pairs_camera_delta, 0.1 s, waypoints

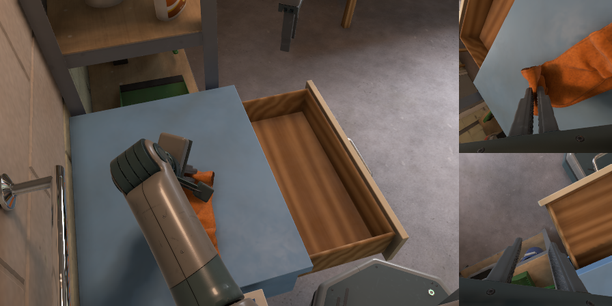R 157 -303 1068, 0 62 79, -32 74 -59, 50. L -84 45 831, 17 8 98, -25 97 -4, 8. Base. Camera 1604, 0 -62 -79

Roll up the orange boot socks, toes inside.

R: position x=-1 y=+0 z=+0 | L: position x=-3 y=+32 z=+0 rotation rx=+20.9 ry=-4.8 rz=-12.8 grip=-3 | base forward=+0 left=+0 turn_left=+0.0
